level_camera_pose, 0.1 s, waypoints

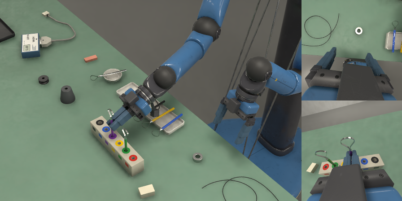R -123 1123 1086, -74 39 -55, -60 0 80, 7. L 240 1131 1069, -33 92 -22, -56 0 83, 94. Camera 1227, 0 68 73, 100 0 0
R469781521426539445440500580007 L560783517467592478444500583094

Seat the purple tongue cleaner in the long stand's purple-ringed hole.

R469783521426539445440500580000
